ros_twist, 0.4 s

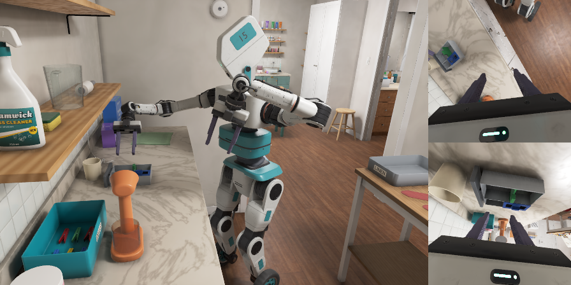R 644 -172 128, 41 68 -61, -85 52 0, 60. L 444 264 249, 17 -24 -96, -54 79 -29, 80. Base. Camera 1163 1110 666, -60 -73 -34, -78 63 2

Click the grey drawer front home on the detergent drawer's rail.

finished: true
